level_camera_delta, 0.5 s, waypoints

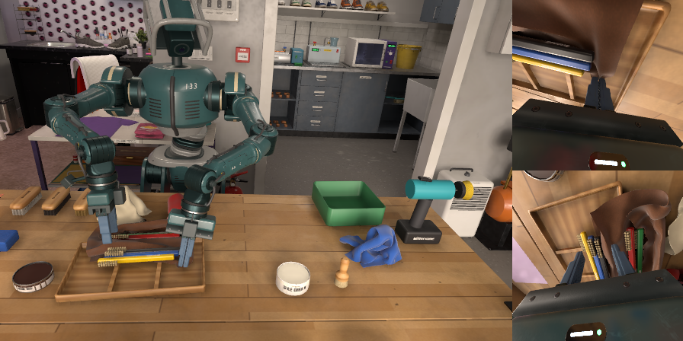R -329 524 713, 7 99 -15, -14 16 98, 50. L -145 578 685, -17 94 -29, 98 18 3, 1. Base. Camera 604, 2 43 90, 100 -6 0

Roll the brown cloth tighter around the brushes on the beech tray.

R547497495499498500504 L501500500499500507499 B500500500
